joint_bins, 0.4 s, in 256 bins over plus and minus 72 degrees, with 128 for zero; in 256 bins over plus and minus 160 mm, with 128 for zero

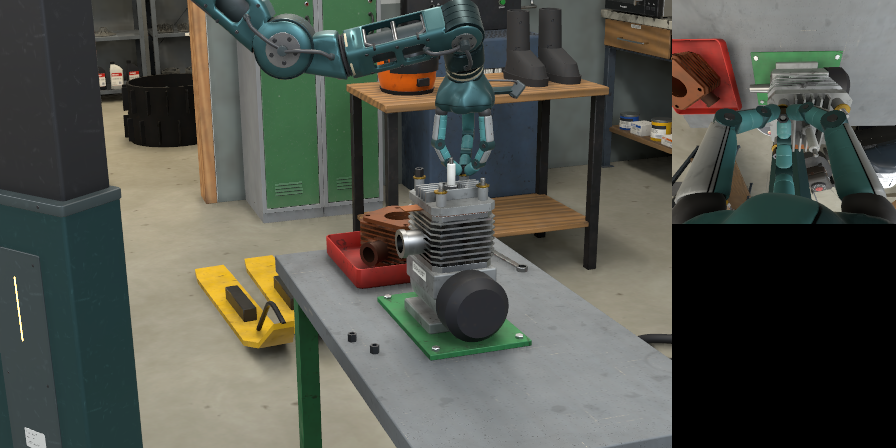R joints 59 40 63 39 -93 107, 407 -412 256, -1 0 -100, -94 -34 1, 8, tips 0 -14 150, 10 6 151, -10 6 152. Torso joints 828. Base. Camera -1030 -1164 664, 78 55 -30, 57 -82 -3

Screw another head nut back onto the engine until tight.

122 114 154 93 157 204 13 128 122 131 138 133 134 116 134 135 128 128 128 128
